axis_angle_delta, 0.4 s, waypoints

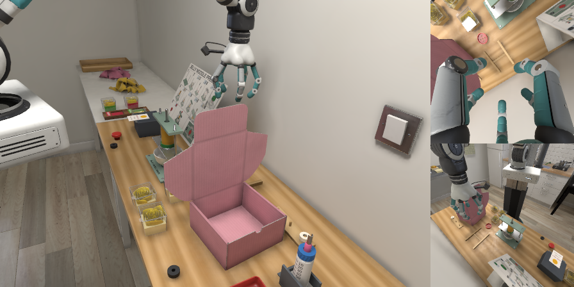R 674 -83 320, -1 2 -100, 96 -29 -1, 85, tips 0 -57 147, 45 -14 147, 28 39 147, -27 37 147, -45 -14 147. Base. Camera 1 -688 606, 62 63 -46, 72 -69 3

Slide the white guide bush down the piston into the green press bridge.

position: 1.2 -10.4 0.5; rotation: -0.76 -0.62 -0.17 0.4; gripper: 5.2; thumb: 0.0 1.7 0.0; index: -1.7 0.5 0.0; middle: -1.1 -1.5 0.0; ring: 0.9 -1.2 0.0; little: 1.6 0.5 0.0
base: 0.0 0.0 0.0
